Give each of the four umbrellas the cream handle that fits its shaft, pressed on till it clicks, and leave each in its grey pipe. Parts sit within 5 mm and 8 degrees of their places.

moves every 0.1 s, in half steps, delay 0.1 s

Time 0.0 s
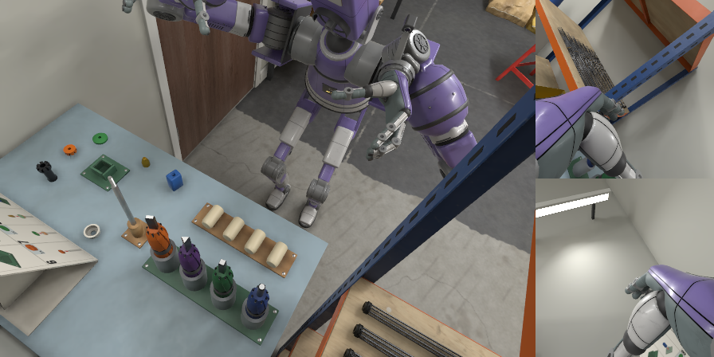C555 R467576379496520402409460496096t515488623i521606624m504606625r487607622e445620468 L547598349411509454454491588096t515512623i521394624m504394625r487393622e622637355

hold
R501502498
R502508494503498499500
R507518488509494500500
R511532481513488499500
R516546474518484499500
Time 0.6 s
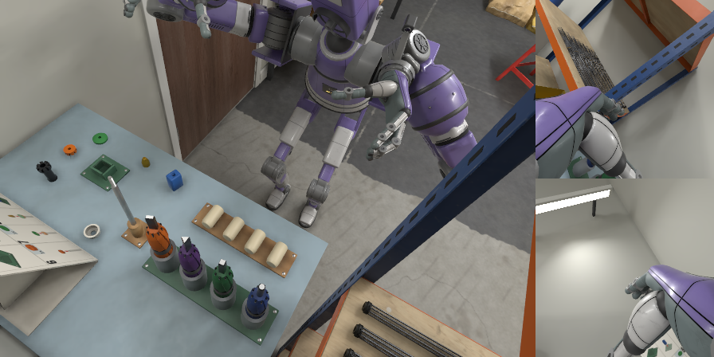C555 R468578378498522403409460493096t515488623i521606624m504606625r487607622e445620467 L547598349411509454454491588096t515512623i521394624m504394625r487393622e622637355

R522558468522480499500
R530570467528476497500
R537580466530470496500
R545590467534464493500e496520500
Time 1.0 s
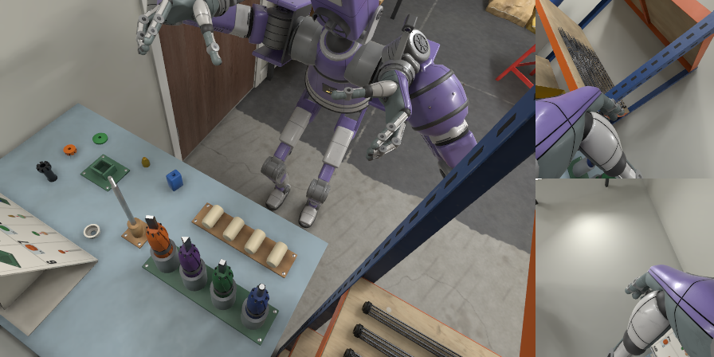C555 R473591372512537408411464474096t515488623i521606624m504606625r487607622e444623466 L547598349411509454454491588096t515512623i521394624m504394625r487393622e622637355

R553598473535460489500e497516503
R563602481534456487500
R572604490532452481500
R580602498530450476500e497530497
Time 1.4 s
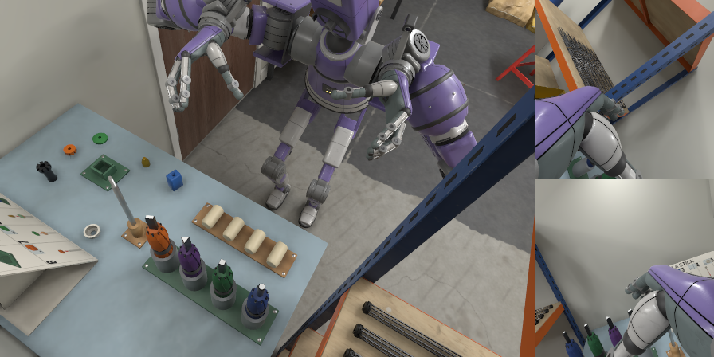C555 R486612367539556427421480442096t515488623i521606624m504606625r487607622e444627466 L547598349411509454454491588096t515512623i521394624m504394625r487393622e622636355

R585594506529448469500e495532502
R586582518525448463500e497534501
R584566523522450455500e497536501
R580550526518454449500e499534502
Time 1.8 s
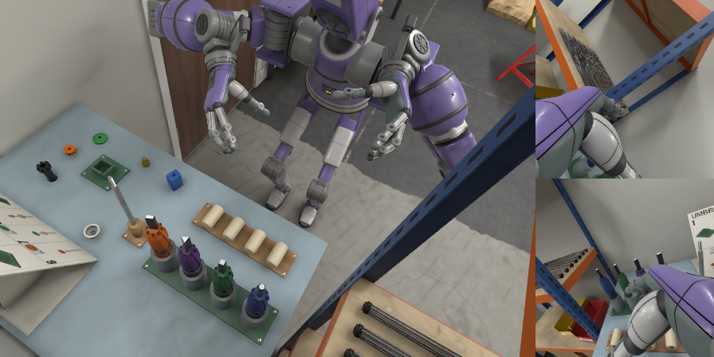C555 R505632369572556460446509416096t515488623i521606624m504606625r487607622e443635466 L547599349411509454454491588096t515512623i521394624m504394625r487393622e622637355

R569536526515462441500e498542504
R555518519511472435500e499542506
R537504510509482430500e501544507
R518480495512496422500e502538505
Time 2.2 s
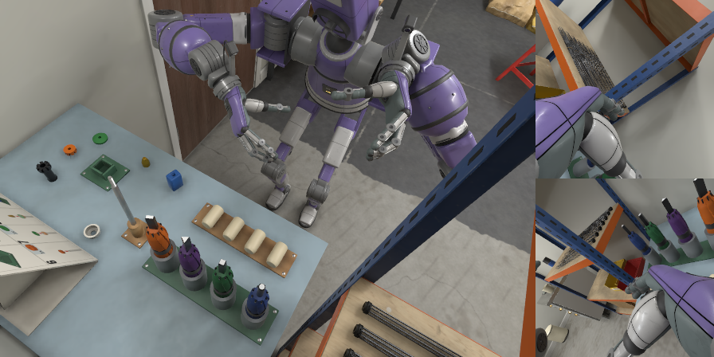C555 R520638376597523488481534408096t515488623i521606624m504606625r487607622e443643466 L547599349411509454454491588096t515512623i521394624m504394625r487393622e622637355

R502448479523508407500e503534497
R483408464537512394500e505526485
R463386454547512381500e506520476
R446394448556508376500e507520473
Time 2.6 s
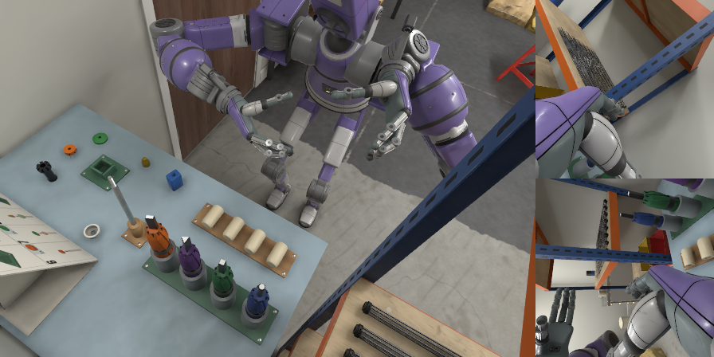C555 R521625372591462484507552415096t515488623i521606624m504606625r487607622e443649466 L547598349411509454454491588096t515512623i521394624m504394625r487393622e622637355

R432418446560504378500e509522474
R424446443562500378500e509522474
R421472442562498377500e509522474
R425500441563494379500e512524472
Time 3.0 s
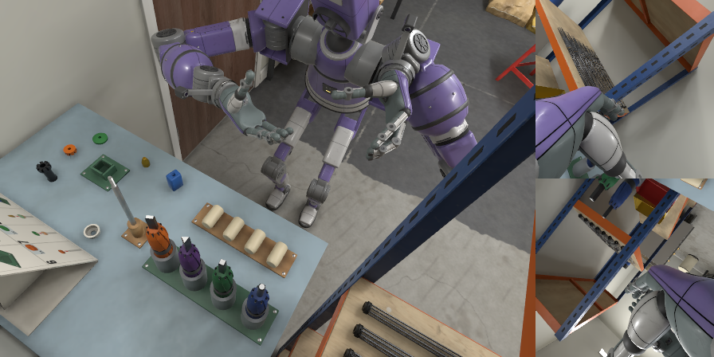C555 R505605359533418453556557440096t515488623i521606624m504606625r487607622e445653460 L547598349412509454454491588096t515512623i521394624m504394625r487393622e622636355

R436526446565492385500
R451544452567490387500
R467560460564488393500e511522479
R485568469562488398500e511522479
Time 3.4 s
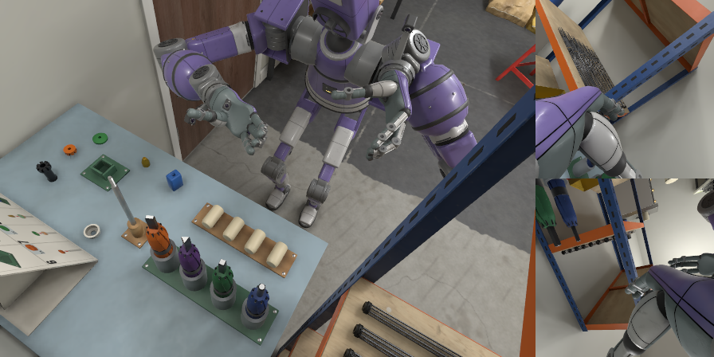C555 R490610346475449418592515463096t515488623i521606624m504606625r487607622e447657455 L547598349412509454454491588096t515512623i521394624m504394625r487393622e622636355

R500574480562486403500e512522481
R513576490562488413500e512520483
R515590500564492432500e510518487
R505604509564500463500e507514494
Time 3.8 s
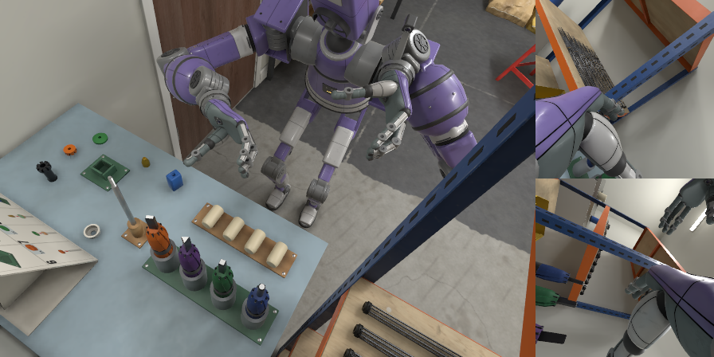C555 R488628341469514406587465466096t515488623i521606624m504606625r487607622e450662451 L547598349411509454454491588096t515512623i521394624m504394625r487393622e622636355

R495610517559502489500e504510500
R491604526553500503500e501508503
R490596533549498508500e501508503
R494580534543496508500e501506503
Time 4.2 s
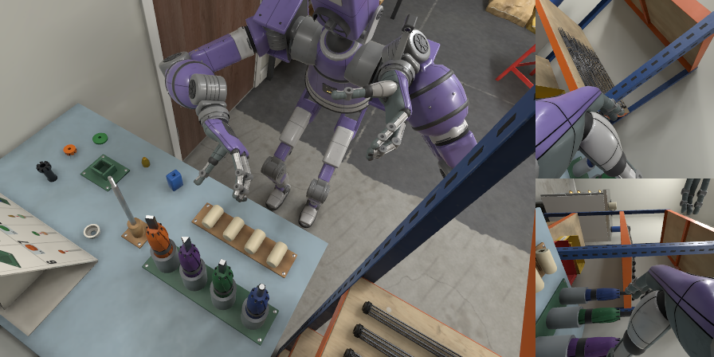C555 R488652345473557422582471451096t515488623i521606624m504606625r487607622e451665451 L547599349412509454454491588096t515512623i521394624m504394625r487393622e622637355

R497568536538494508500e502504501
R497558536534494506500e502504501
R497546531528494506500e502502501
R499536528524496504500e500502500
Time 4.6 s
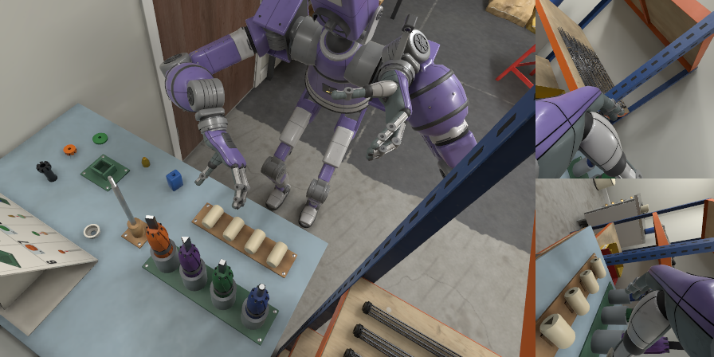C555 R487668353472575439585490449096t515488623i521606624m504606625r487607622e451666452 L547598349411509454454491588096t515512623i521394624m504394625r487393622e622637355

R499528522518496504500e500502500
R500518515512496503500e500502500
R500508509506498501500
hold
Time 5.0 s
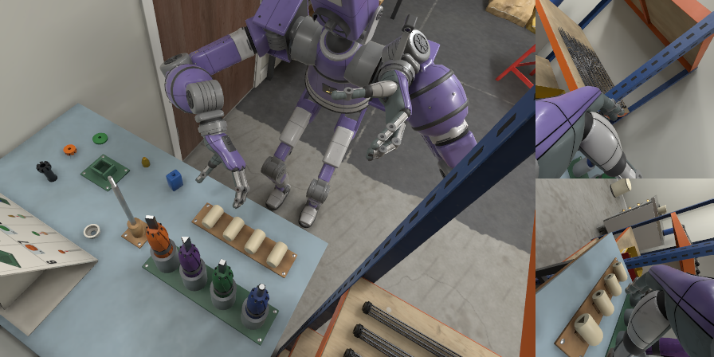C555 R487675358472581449587500451096t515488623i521606624m504606625r487607622e451667452 L547598349411509454454491588096t515512623i521394624m504394625r487393622e622637355

R500500500
hold
hold
R498502495504500495500t500503501i500497501m500497500r500497500 L502500501
R495504491507498490500t500508501i500492501m500491500r500491500
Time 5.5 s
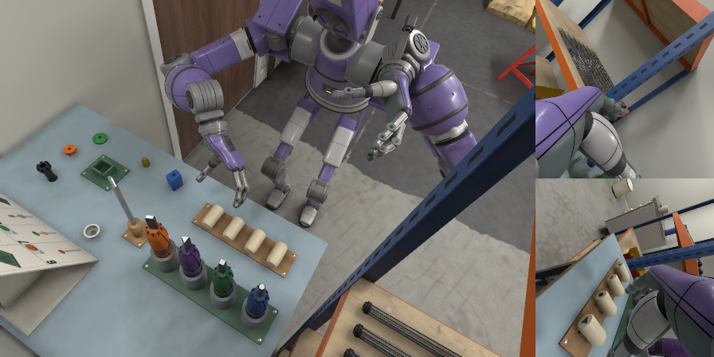C555 R487675359472582450587500451096t515488623i521606624m504606625r487607622e451667452 L547598349411509454454491588096t515512623i521394624m504394625r487393622e622637355

R491508485507498488500t500512501i500489501m500488500r500488500 L506498501
R489510484508498486500t500512500i500488500m500488500r500488500 L508496501
R490512483511498485500t500511500i500489500m500488500r500488500 L510496502
R488514482511498485500t500512500i500489500m500488500r500488500 L510496502
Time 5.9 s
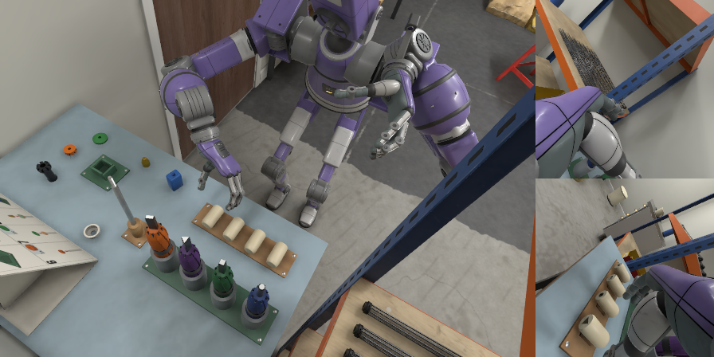C555 R486677356481587455588495452075t515502624i521591626m504592625r488592622e452667450 L548598350412509454454491588096t515512623i521394624m504394625r487393622e623636355

R488514482509496484500t500513500i500489500m500488500r500488500 L510496502
R489514484509498484500t500512500i500489500m500489500r500489500 L510496502
R491516485511498485500t501514498i500493499m500496499r500495500 L511496505
R491518485511498485500t500499500i500499500m500499500 L511498505
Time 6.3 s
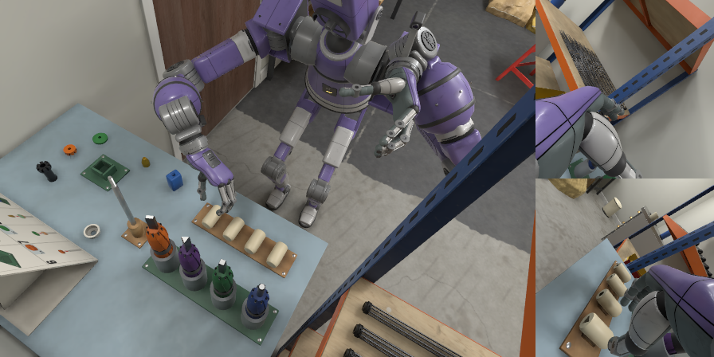C555 R484680353492592462587488453045t515517624i521577626m504577625r488577622e454668446 L550597350412509454454491588096t515512623i521394624m504394625r487393622e624636355

R490518487509498484500t500499500i500499500m500498500r500499500 L510496502
R492518488509498484500t501518496i500488498m500493499 L508496501
R491520490511498485500t500501500i500498500m500498500 L510496502e515494505
R493520491511498485500 L510496502e525486509
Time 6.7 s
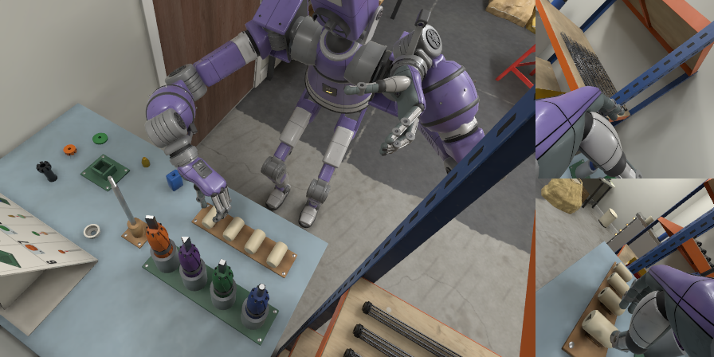C555 R483684350504595469587482454028t516528623i521569624m504573624r488576622e456668442 L552596351412509454454491588096t515512623i521394624m504394625r487393622e625636356

R493520491508498486500t499490502 L510496502e523488508
R495522491508496486500 L511496505e521490507
R496524494511498485500i500501500 L510496502
R497522497511498485500 L510496502
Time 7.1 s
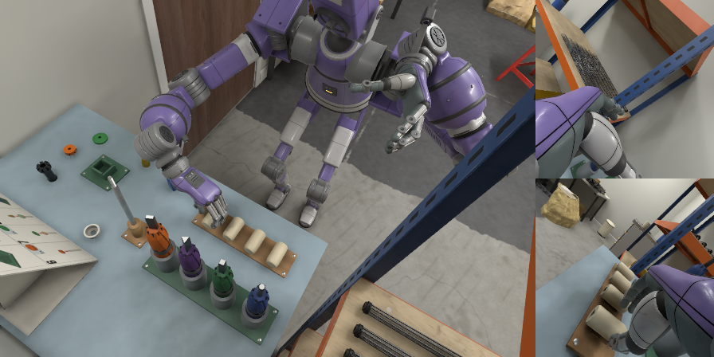C555 R482689349514596476585476454041t515519624i521574625m504575625r488576622e459669438 L555595351412509454454491588096t515512623i521394624m504394625r487393622e630633357

R494518498511498485500 L510496502
R497516497509498484500 L512496503
R499512497507498490500 L510496502e515496505
R500510500505498493500 L509498504e520490509
